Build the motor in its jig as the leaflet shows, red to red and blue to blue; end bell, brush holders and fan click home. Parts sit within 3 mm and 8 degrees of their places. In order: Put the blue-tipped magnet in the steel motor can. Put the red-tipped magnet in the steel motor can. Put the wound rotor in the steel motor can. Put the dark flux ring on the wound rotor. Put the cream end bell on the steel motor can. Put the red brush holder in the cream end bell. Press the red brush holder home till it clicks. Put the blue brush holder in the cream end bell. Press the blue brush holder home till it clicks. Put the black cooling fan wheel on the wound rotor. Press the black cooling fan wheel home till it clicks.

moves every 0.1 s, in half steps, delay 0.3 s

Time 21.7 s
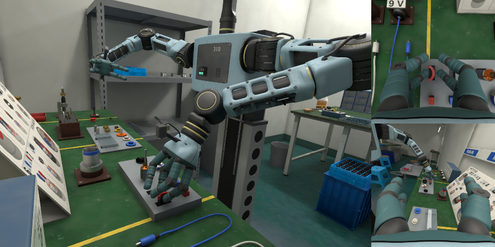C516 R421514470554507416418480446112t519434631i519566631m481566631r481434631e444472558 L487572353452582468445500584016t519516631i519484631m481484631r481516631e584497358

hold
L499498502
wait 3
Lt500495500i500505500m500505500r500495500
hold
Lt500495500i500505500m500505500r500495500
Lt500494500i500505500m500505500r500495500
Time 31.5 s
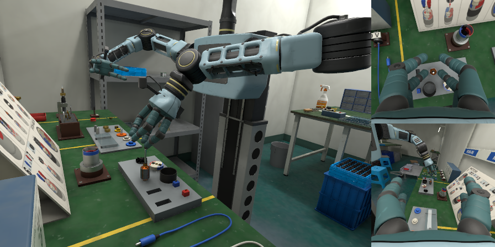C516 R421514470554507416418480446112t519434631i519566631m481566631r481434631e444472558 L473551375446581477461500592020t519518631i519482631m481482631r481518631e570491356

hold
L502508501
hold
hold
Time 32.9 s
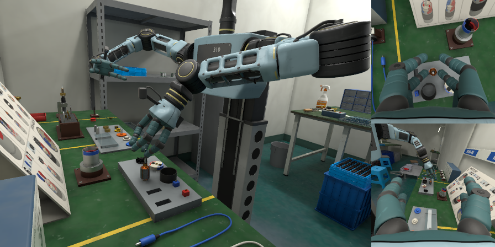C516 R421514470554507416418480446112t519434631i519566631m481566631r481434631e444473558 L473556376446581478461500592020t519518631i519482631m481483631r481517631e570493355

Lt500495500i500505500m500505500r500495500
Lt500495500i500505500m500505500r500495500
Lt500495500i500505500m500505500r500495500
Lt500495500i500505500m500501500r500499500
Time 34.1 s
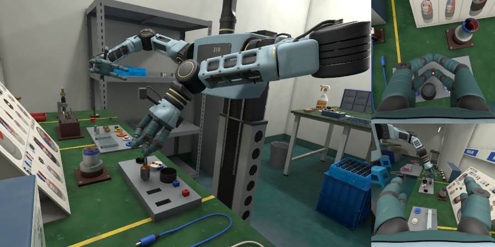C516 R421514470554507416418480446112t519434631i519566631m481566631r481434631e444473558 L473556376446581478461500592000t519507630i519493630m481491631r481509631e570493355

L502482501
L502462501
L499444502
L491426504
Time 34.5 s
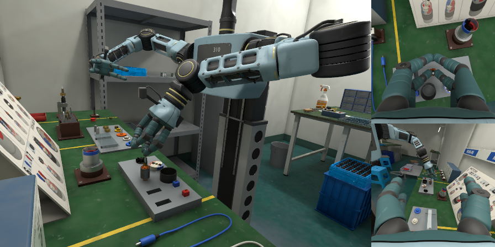C516 R421514470554507416418480446112t519434631i519566631m481566631r481434631e444473558 L473555376446581478461499592000t519507630i519493630m481491631r481509631e570493355

L481414506500502500500
L467416512500504500500e470464500
L451428515500506500500
L432448520500510500500
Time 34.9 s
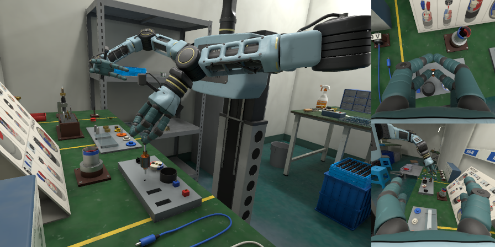C516 R421514470554507416418480446112t519434631i519566631m481566631r481434631e444473558 L471543376446581478461499592000t519507630i519493630m481491631r481509631e570490356

L416466525500512500500
L403480529500512500500
L396490533499512502500
L398496534499512502500
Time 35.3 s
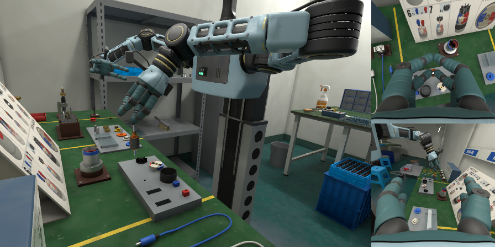C516 R421514470554507416418480446112t519434631i519566631m481566631r481434631e444473558 L461535379446582480466500594000t519507630i519493630m481491631r481509631e560485356

L404498530499514502500
L418500526499512502500
L434500521499510502500
L454502514
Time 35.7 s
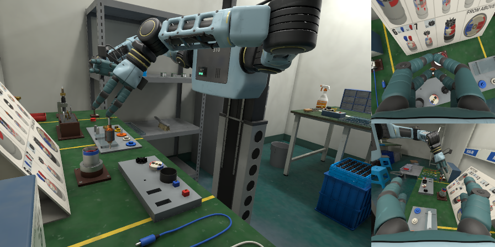C516 R421514470554507416418480446112t519434631i519566631m481566631r481434631e445473558 L443534384445582484472500596000t519507630i519493630m481491631r481509631e543484360

L470506509501504503500
L484518505e485504508
L494530503
L499534502
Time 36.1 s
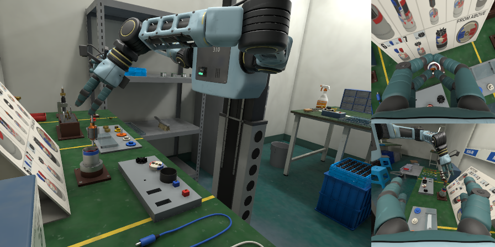C516 R421514470554507416418480446112t519434631i519566631m481566631r481434631e445473558 L433535387444582487477500597000t519507630i519493630m481491631r481509631e535484363

L502528501
L503516499
hold
hold
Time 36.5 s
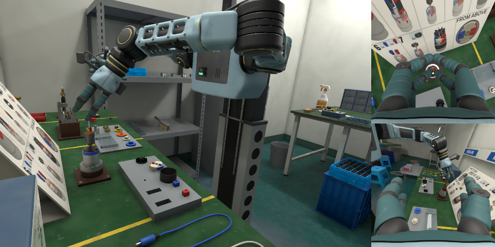C516 R421514470554507416418480446112t519434631i519566631m481566631r481434631e445473558 L432540387443581487477500597000t519507630i519493630m481491631r481509631e533486364

hold
hold
hold
hold
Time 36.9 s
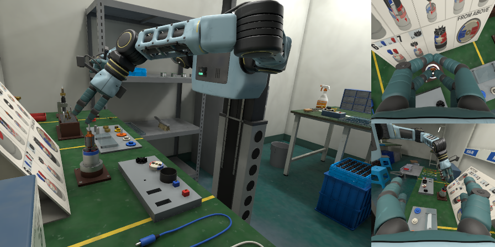C516 R421514470554507416418480446112t519434631i519566631m481566631r481434631e445473558 L432541387443581487477500597000t519507630i519493630m481491631r481509631e533486364

hold
L505498498
hold
hold
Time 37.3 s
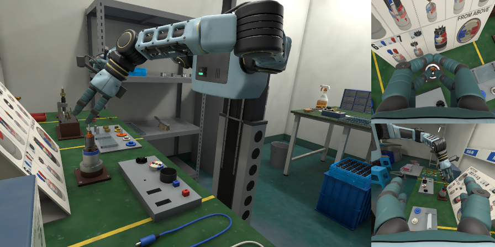C516 R421514470554507416418480446112t519434631i519566631m481566631r481434631e445473558 L432541387443581487477500597000t519507630i519493630m481491631r481509631e533486364

hold
hold
hold
L502504501
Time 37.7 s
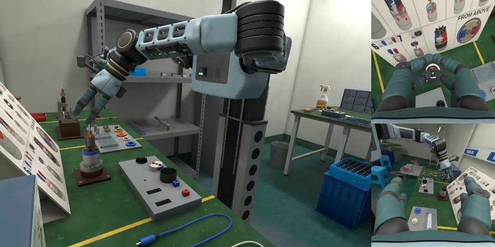C516 R421514470554507416418480446112t519434631i519566631m481566631r481434631e445473558 L433541387443581487477500597000t519507630i519493630m481491631r481509631e534486364

L502508501
L504516502
L504522500
L504526500
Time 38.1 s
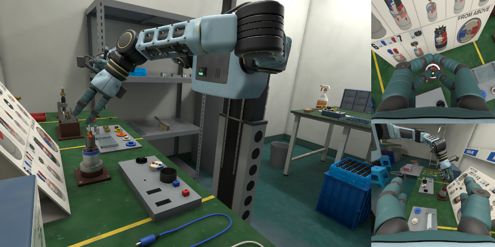C516 R421514470554507416418480446112t519434631i519566631m481566631r481434631e445473558 L432541387443581487477500597000t519507630i519493630m481491631r481509631e533486364

L503526499
L503530499
L503534499
L503536499
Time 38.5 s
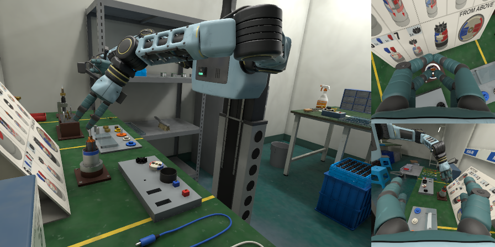C516 R421514470554507416418480446112t519434631i519566631m481566631r481434631e445473558 L432546387443581487477500597000t519507630i519493630m481491631r481509631e533488364

L504534500
L504528500
L504520500
hold
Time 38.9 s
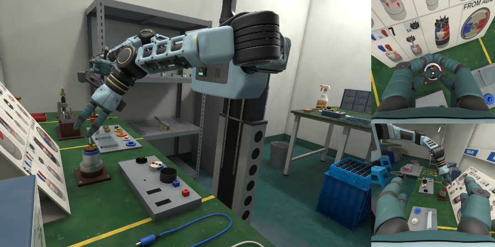C516 R421514470554507416418480446112t519434631i519566631m481566631r481434631e445473558 L432552387443581487477500597000t519507630i519493630m481491631r481509631e532491364

hold
L503500499
hold
hold
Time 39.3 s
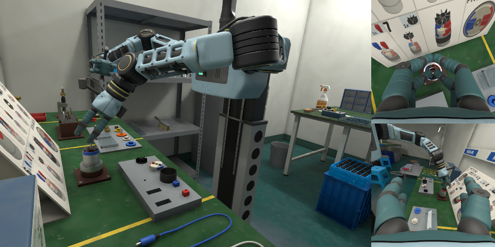C516 R421514470554507416418480446112t519434631i519566631m481566631r481434631e445473558 L433554387443581487477500597000t519507630i519493630m481491631r481509631e532492364

Lt500499500i500502500m500503499r500496499
Lt500503500i500497500m500499499r500501499
Lt500508501i500492501m500494500r500505500
Lt500509500i500491500m500493500r500507500
hold
Lt500503500i500496500
hold
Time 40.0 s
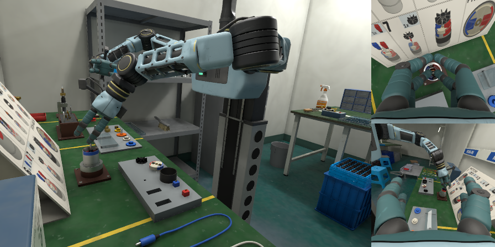C516 R421514470554507416418480446112t519434631i519566631m481566631r481434631e445473558 L433554387443581487477500597006t519512631i519489631m481488631r481511631e532492364

hold
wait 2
L512496499500502500500t500512500i500487500m500488500r500512500
L526492498500504500500t500519500i500481500m500481500r500519500
L551492493501510498500i500483500
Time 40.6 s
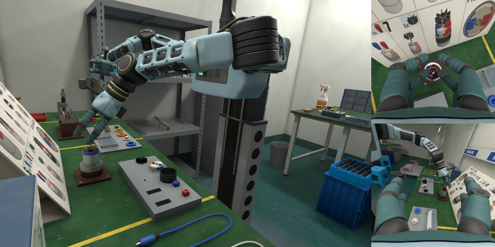C516 R421514470554507416418480446112t519434631i519566631m481566631r481434631e445473558 L433554387443581487477500597016t519516631i519484631m481484631r481516631e532492364

L574496490501514498500
L602498484500518496500
L621500481500522496500
Re497500496 L635502482501524494500e629492472
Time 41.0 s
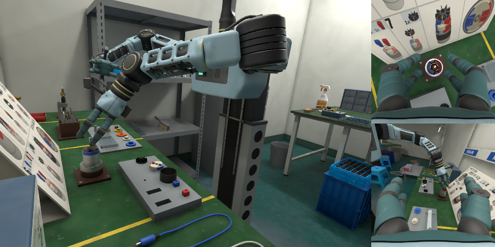C516 R421514470554507416418480446112t519434631i519566631m481566631r481434631e445473558 L439553386443582489481500598051t519534631i519467631m481467631r481533631e539492361

L642506481501524494500e640496480
L641518483501526494500e642502492
L638532483499526493500
L624546485501524494500
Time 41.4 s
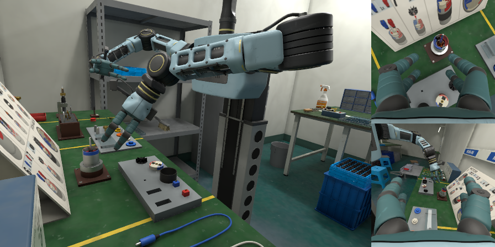C516 R421514470554507416418480446112t519434631i519566631m481566631r481434631e445473558 L463554383444583498496500600054t519535631i519465631m481465631r481535631e559491356

L607550487501520494500
L580544491500514496500
L556532494499510497500
L531520496
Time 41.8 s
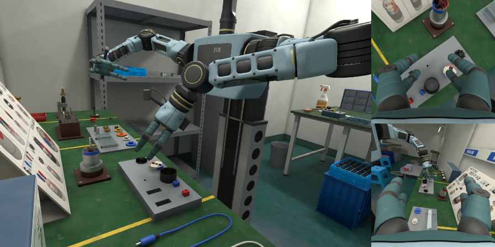C516 R421514470554507416418480446112t519434631i519566631m481566631r481434631e445473558 L483561381447585505509500600054t519535631i519465631m481465631r481535631e581493357

hold
hold
hold
hold
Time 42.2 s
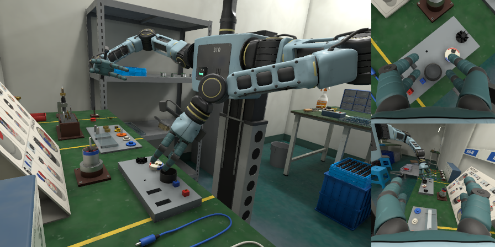C516 R421514470554507416418480446112t519434631i519566631m481566631r481434631e444473558 L488564380448585506512500599054t519535631i519465631m481465631r481535631e588495359

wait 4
L499512502
L499524502
L499532502
L502532501
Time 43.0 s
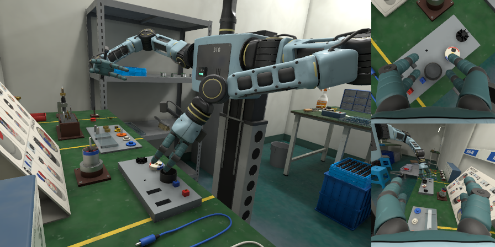C516 R421514470554507416418480446112t519434631i519566631m481566631r481434631e445473558 L488565380448585506512500599054t519535631i519465631m481465631r481535631e587495359

L502528501
L502522501
L502514501
hold
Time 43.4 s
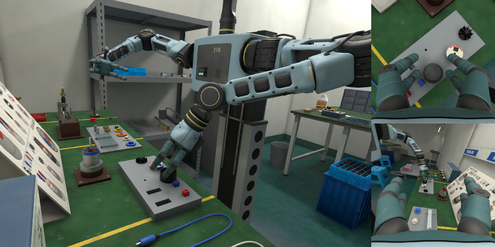C516 R421514470554507416418480446112t519434631i519566631m481566631r481434631e445473558 L487570380448585506512500599054t519535631i519465631m481465631r481535631e585496358

hold
hold
hold
Lt500495500i500505500m500505500r500495500
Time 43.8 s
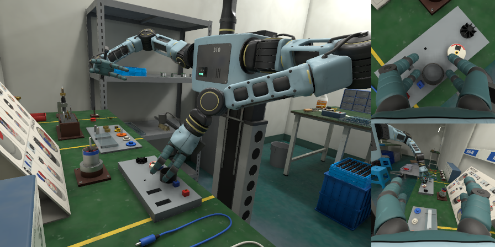C516 R421514470554507416418480446112t519434631i519566631m481566631r481434631e445473558 L487572380448585506512500599054t519535631i519465631m481465631r481535631e585496358

hold
Lt500495500i500505500m500505500r500495500
Lt500496499i500507499m500507499r500493499
Lt500483496i500525493m500525493r500475493
Lt500493499i500510498m500511498r500489498
Lt500503501i500495501m500500501r500500501
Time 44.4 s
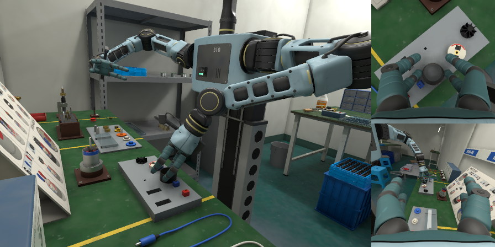C516 R421514470554507416418480446112t519434631i519566631m481566631r481434631e445473558 L487572380448585506512500599043t519530631i519471631m481470631r481530631e585496358

hold
hold
hold
hold
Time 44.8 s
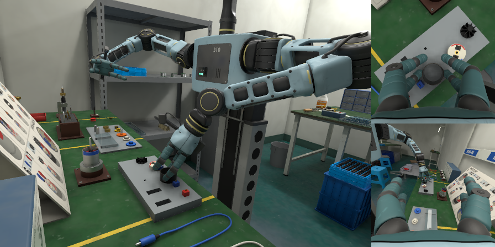C516 R421514470554507416418480446112t519434631i519566631m481566631r481434631e445473558 L487572380448585506512500599034t519526631i519476630m481470631r481530631e585496358

L500492500m500502499r500498499
L496484503500498500500
L480466503500494500500m500503499r500497499
L460448506500488500500
L431424511500482500500
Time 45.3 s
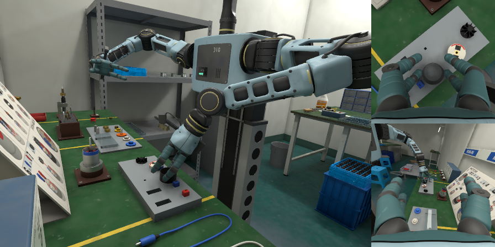C516 R421514470554507416418480446112t519434631i519566631m481566631r481434631e445473558 L487571380448585506512500599041t519528631i519472631m481470631r481530631e585496358

L408410514500474500500e407468484
L389404516500470500500r500497499e384460488
L379408519500466500500m500503499r500496499e368456497
L374422519500464500500m500504499
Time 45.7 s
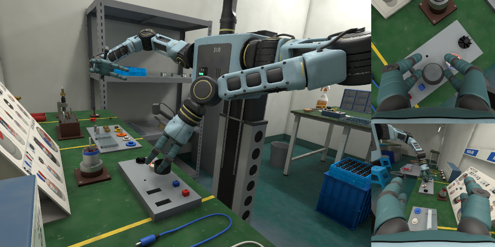C516 R421514470554507416418480446112t519434631i519566631m481566631r481434631e444473558 L477561381448585501503500600041t519528631i519472631m481470631r481530631e576494356

L373438520499464502500r500496500
L374460519499466502500
L379476519499466502500
L391490517499470502500
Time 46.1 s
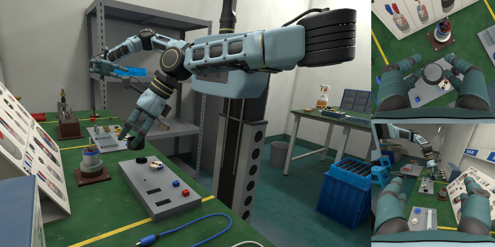C516 R421514470554507416418480446112t519434631i519566631m481566631r481434631e445473558 L456547383450586491483500598041t519528631i519472631m481471631r481529631e553487357

L411498514499474502500
L438512510499482502500m500505500
L463524505499488502500
L484540500r500495499
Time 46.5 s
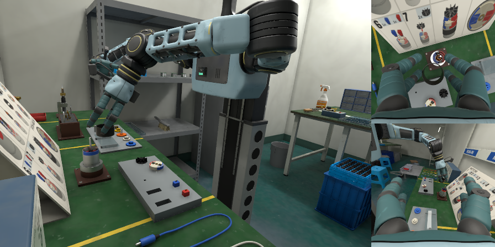C516 R421514470554507416418480446112t519434631i519566631m481566631r481434631e445473558 L437545386452586482465500594041t519528631i519472631m481471631r481529631e533486364

L496548498
L501546498
L503534499
Lm500505499r500495499
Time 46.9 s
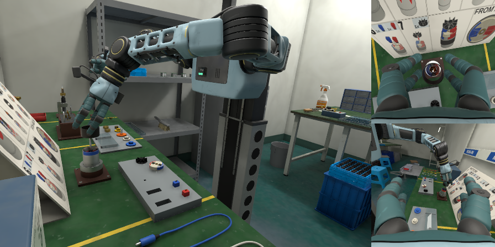C516 R421514470554507416418480446112t519434631i519566631m481566631r481434631e445473558 L432549387453586479460501592041t519528631i519472631m481471631r481529631e527489367

hold
hold
L503500499m500506499
hold
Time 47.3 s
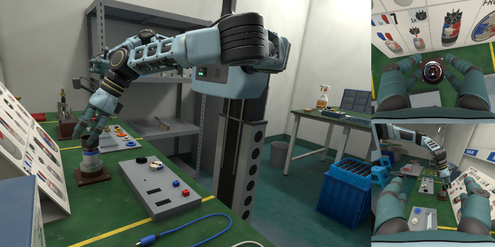C516 R421514470554507416418480446112t519434631i519566631m481566631r481434631e445473558 L432554387453586479460501592041t519528631i519472631m481471631r481529631e527491367

Lr500494499
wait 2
L504500497501500498500m500506498
L504504497
L503508499
L503510499m500506499
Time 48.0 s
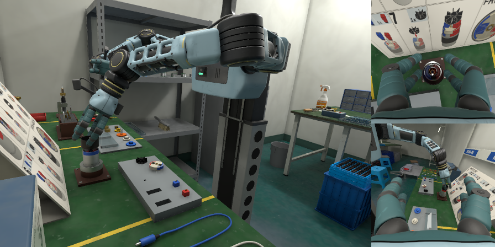C516 R421514470554507416418480446112t519434631i519566631m481566631r481434631e445473558 L432555387453586479460501592041t519528631i519472631m481471631r481529631e527491367

L503512499
L503518499
L503526499m500507499
L504534500r500493499
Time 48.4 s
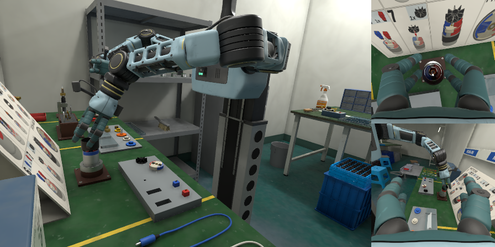C516 R421514470554507416418480446112t519434631i519566631m481566631r481434631e445473558 L432556386453586479460501592041t519528631i519472631m481471631r481529631e526492368

L504540500
L503538499
L503532499e489510508
L503520499500500500500
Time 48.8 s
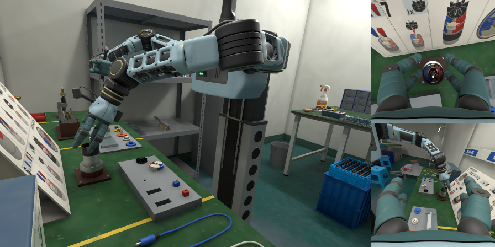C516 R421514470554507416418480446112t519434631i519566631m481566631r481434631e445473558 L432562386453586479460501592041t519528631i519472631m481471631r481529631e526494368

hold
Lr500493498
hold
hold
